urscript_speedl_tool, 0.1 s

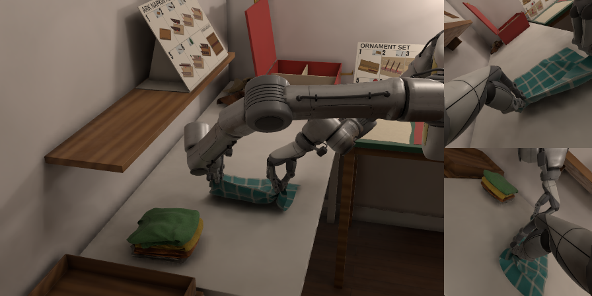R 145 793 1312, -5 100 1, -99 -5 9, 0, tips 18 47 134, 27 59 137, 4 51 134, -11 51 132. L -45 793 1371, 2 100 5, -23 6 -97, 0, tips 18 -45 134, 27 -54 136, 3 -52 134, -11 -50 131. Base. Camera 888, -2 45 89, 100 4 0

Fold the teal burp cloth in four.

speedl(in_tool([0.000, 0.000, 0.000, 0.00, 0.00, 0.00]), a=5) # right
rq_move(255) # right
set_thumb([0.000, 0.000, 0.000]) # right
set_index([0.000, 0.000, 0.000]) # right
set_middle([0.000, 0.000, 0.000]) # right
set_ring([0.000, 0.000, 0.000]) # right
speedl(in_tool([-0.004, 0.001, 0.002, 0.00, 0.00, 0.00]), a=5) # left
rq_move(255) # left
set_thumb([0.000, 0.000, 0.000]) # left
set_index([0.000, 0.000, 0.000]) # left
set_middle([0.000, 0.000, 0.000]) # left
set_ring([0.000, 0.000, 0.000]) # left
set_base([0.000, 0.000, 0.00])
